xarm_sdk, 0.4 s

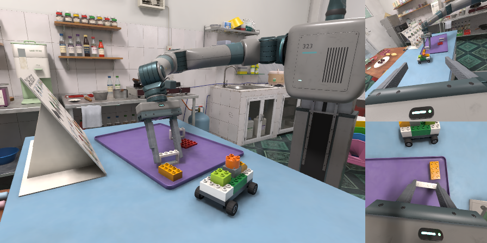R 704 -232 870, 12 42 -90, 96 -27 0, 63. L 562 304 1109, 25 -90 -35, -97 -20 -17, 128. Base. Camera 1102 204 1135, -70 -67 -26, -69 72 1
right.set_servo_cartesian([704.2, -231.6, 870.3, 179.7, -25.9, 74.5])
right.set_gripper_position(416)
left.set_servo_cartesian([562.4, 303.8, 1108.7, -154.4, -67.3, -102.2])
left.set_gripper_position(850)
base.move(0.0, 0.0, 0.0)

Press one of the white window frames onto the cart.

right.set_servo_cartesian([704.9, -229.3, 887.8, 179.8, -25.9, 73.7])
right.set_gripper_position(347)
left.set_servo_cartesian([562.4, 303.8, 1108.7, -154.2, -67.3, -102.4])
